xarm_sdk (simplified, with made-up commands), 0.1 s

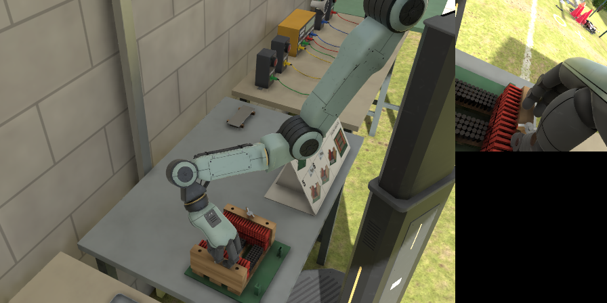R 86 497 949, 0 0 -100, -98 -20 0, 39, tips 24 27 149, 31 85 150, 8 85 150, -13 49 80. Base. Camera -558 935 1942, 63 -45 -63, -57 -82 1
arm.set_servo_cartesian([85.7, 496.7, 949.3, -179.9, 0.0, -78.3])
arm.set_gripper_position(288)
arm.move_thumb(24.2, 27.2, 148.7)
arm.move_index(31.1, 85.4, 149.8)
arm.move_middle(7.8, 85.3, 150.1)
arm.move_ring(-13.5, 48.7, 79.8)
base.move(0.0, 0.0, 0.0)

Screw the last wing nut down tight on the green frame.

arm.set_servo_cartesian([87.6, 499.3, 949.1, -180.0, 0.0, -76.1])
arm.set_gripper_position(286)
arm.move_thumb(20.5, 27.1, 148.7)
arm.move_ring(-13.5, 48.7, 79.9)
base.move(-0.2, 0.0, 0.0)
